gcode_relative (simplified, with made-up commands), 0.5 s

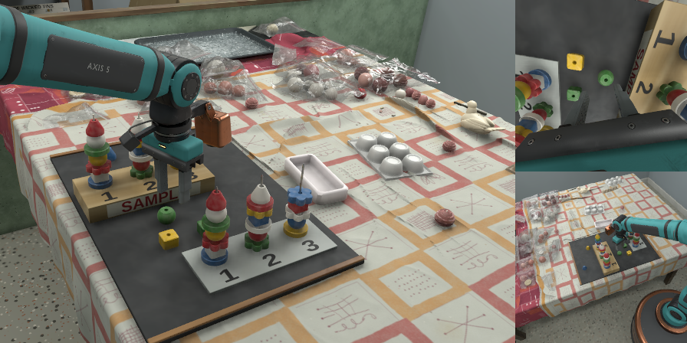R 492 334 82, 0 -1 -100, -57 82 -1, 46. Camera 337 -487 636, 31 80 -52, 94 -33 7

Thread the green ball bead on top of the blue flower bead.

G91 G1 X-2.7 Y1.3 Z-8.3 A0.0 B0.0 C-0.4 S46.0
